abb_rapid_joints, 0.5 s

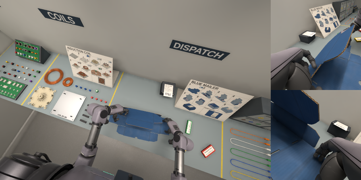R joints -21 6 98 40 -47 -32, 314 -210 879, -5 26 -97, 93 35 5, 63, tips 15 8 124, 24 86 125, 5 85 125, -14 86 121, -36 86 109. L joints -22 -2 125 35 -86 -23, 273 132 1017, -30 -32 -90, -82 56 7, 29, tips 16 -16 108, 24 -75 109, 5 -44 75, -11 -40 66, -27 -38 60. Torso joints 701. Base. Camera 214 16 1788, 35 10 -93, 28 -96 0
T_ROB_R: MoveAbsJ [-21.4,6.1,98.1,40.2,-46.5,-32.3], vmax, fine, tool0;
T_ROB_R: g_MoveTo 62.8;
T_ROB_R: Set_thumb [14.9,7.8,124.4];
T_ROB_R: Set_index [24.0,85.8,125.1];
T_ROB_R: Set_middle [5.0,85.4,124.8];
T_ROB_R: Set_ring [-14.3,86.5,121.5];
T_ROB_R: Set_little [-36.3,86.4,109.4];
T_ROB_L: MoveAbsJ [-22.4,-2.0,124.8,35.2,-85.7,-23.1], vmax, fine, tool0;
T_ROB_L: g_MoveTo 28.8;
T_ROB_L: Set_thumb [15.9,-15.8,108.0];
T_ROB_L: Set_index [23.5,-75.5,109.1];
T_ROB_L: Set_middle [5.0,-43.6,74.5];
T_ROB_L: Set_ring [-11.3,-40.2,66.3];
T_ROB_L: Set_little [-27.0,-37.5,59.7];
Set_torso [700.5];
Set_base [0.0,0.0,0.0];

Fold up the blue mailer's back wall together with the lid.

T_ROB_R: MoveAbsJ [-21.0,5.9,95.3,41.5,-45.7,-32.9], vmax, fine, tool0;
T_ROB_R: g_MoveTo 48.1;
T_ROB_R: Set_thumb [16.9,16.2,124.5];
T_ROB_R: Set_index [23.8,86.0,125.1];
T_ROB_R: Set_middle [5.0,85.6,124.8];
T_ROB_R: Set_ring [-14.3,85.0,123.1];
T_ROB_R: Set_little [-36.2,86.6,109.4];
T_ROB_L: MoveAbsJ [-37.8,2.9,119.6,51.3,-61.6,-49.4], vmax, fine, tool0;
T_ROB_L: g_MoveTo 29.2;
T_ROB_L: Set_thumb [16.0,-15.8,108.0];
T_ROB_L: Set_index [23.5,-76.7,109.7];
T_ROB_L: Set_middle [5.0,-43.6,74.6];
T_ROB_L: Set_ring [-11.3,-40.1,66.7];
T_ROB_L: Set_little [-27.0,-37.5,60.2];
Set_torso [699.2];
Set_base [-0.1,0.2,0.0];
